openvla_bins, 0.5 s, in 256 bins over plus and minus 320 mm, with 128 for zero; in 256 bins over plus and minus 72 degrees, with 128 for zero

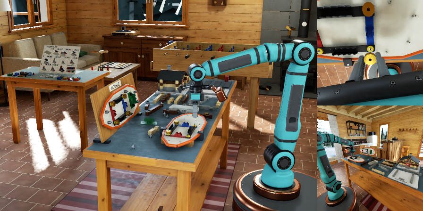R 192 46 2045, -1 96 28, 11 -28 95, 27. Base. Camera 735, 0 -96 -28

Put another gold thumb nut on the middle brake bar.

128 135 130 128 128 128 0 128 128 128
